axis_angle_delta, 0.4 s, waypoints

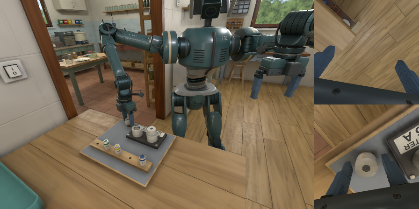R 270 -448 44, 0 -1 -100, 78 62 -1, 54. L 472 88 259, 0 0 -100, 0 100 0, 110. Base. Camera 900 -312 478, -88 2 -48, 5 100 -4

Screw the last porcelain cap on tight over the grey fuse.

right position: 0.0 0.0 0.0; gripper: 1.2
left position: 0.0 0.0 0.0
base: 0.0 0.0 0.0
